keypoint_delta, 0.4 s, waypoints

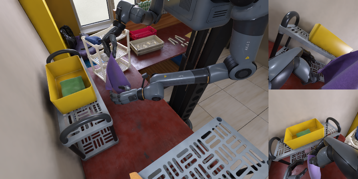R -124 378 563, 15 71 -68, -95 30 9, 0, tips 15 37 124, 24 52 126, 6 51 124, -13 48 121. L -113 539 469, -64 34 69, 72 -4 69, 39, tips 17 -19 124, 26 -74 125, 6 -74 125, -15 -74 122. Base. Camera 743, -2 75 66, 100 3 0

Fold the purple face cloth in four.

R500500499499501501499500501t505522492i499485494m500494498r500501500 L482504515504500503497500497t500500500i500500500m500499500 B500500501
